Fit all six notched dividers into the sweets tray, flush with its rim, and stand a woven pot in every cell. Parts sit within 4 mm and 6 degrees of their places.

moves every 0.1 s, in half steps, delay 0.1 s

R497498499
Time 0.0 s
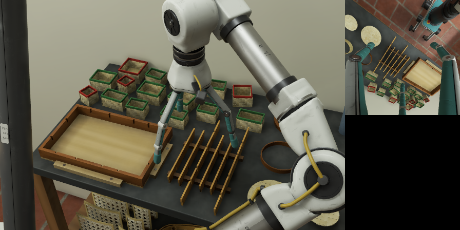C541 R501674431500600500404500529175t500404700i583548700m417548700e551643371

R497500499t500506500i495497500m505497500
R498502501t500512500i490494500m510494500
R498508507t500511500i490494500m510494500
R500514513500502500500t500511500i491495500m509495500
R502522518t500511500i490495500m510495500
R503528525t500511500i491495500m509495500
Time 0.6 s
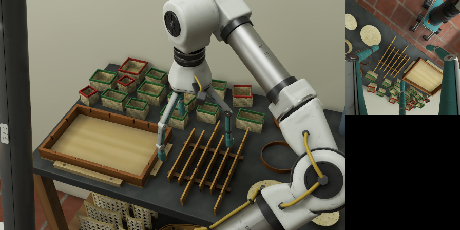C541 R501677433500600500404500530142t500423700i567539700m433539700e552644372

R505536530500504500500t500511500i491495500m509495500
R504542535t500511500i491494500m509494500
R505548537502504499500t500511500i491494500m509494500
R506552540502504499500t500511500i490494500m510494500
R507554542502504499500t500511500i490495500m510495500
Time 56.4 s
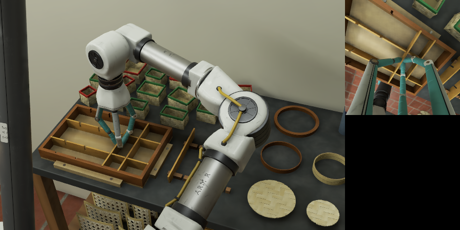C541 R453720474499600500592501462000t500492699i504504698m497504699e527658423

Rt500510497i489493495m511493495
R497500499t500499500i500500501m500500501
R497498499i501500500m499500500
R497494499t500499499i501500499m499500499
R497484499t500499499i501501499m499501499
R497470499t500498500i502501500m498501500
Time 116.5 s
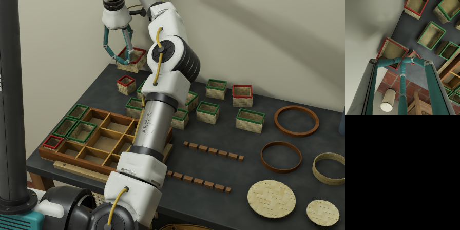C541 R452704548504599510460511409000t500492699i504503699m496503699e492647463

R479482380
R474492354
R473496344
R473498339
R472498338e561478435
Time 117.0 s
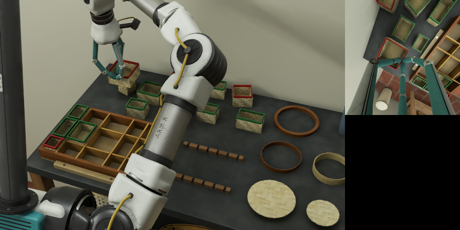C541 R448701519505599511461512409000t500492699i504503699m496503699e508639448

R472500336496498501500e553478436
R472498336e550484439
R472500338e544502458
R473500346e540506464
R476504364e532510476
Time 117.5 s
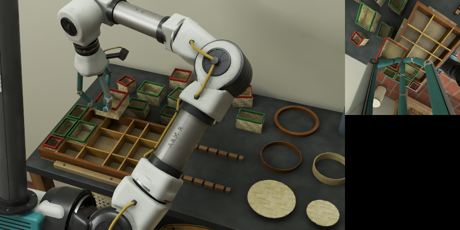C541 R442702484504599511462512408000t500492699i504503699m496503699e518636435

R479508386e527520492
R485516425e521524505
R490520457
R495516481
hold
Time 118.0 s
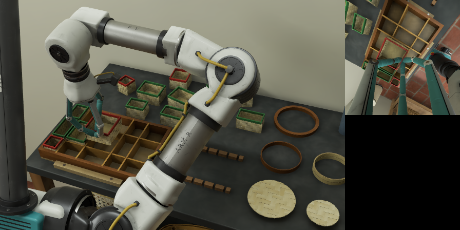C541 R440705467504599510462511408000t500492699i504503699m496503699e521638434

hold
R497498499
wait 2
R496506500498498501500
R494514500496500501500
R494520500
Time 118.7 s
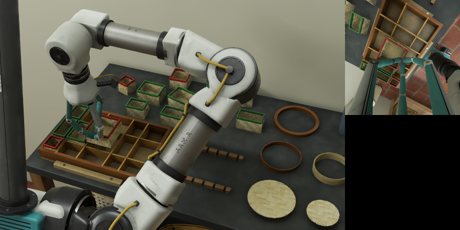C541 R439706467504600509462510408000t500492699i504503699m496503699e521639435

R496522500
R497526499
R497532499
R498532501
R497530499
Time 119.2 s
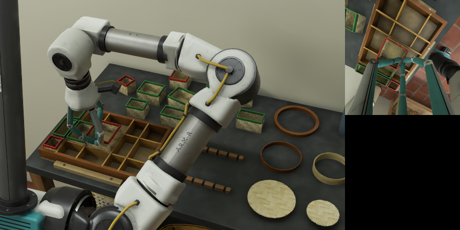C541 R439713467503600508462508408000t500492699i504503699m496503699e522641437

R497520499
R497512499
hold
hold
R497500497
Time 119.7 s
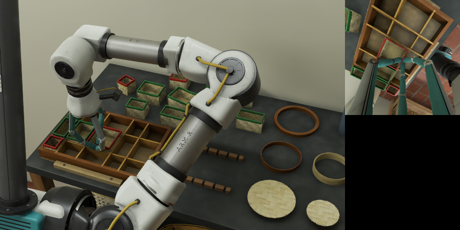C541 R439716468503600508462509408000t500492699i504503699m496503699e522643438

hold
hold
Rt500510496i488493494m512492494
R497500499t500503499i496497498m504497498
R497498499t500499500i501500500m499500500
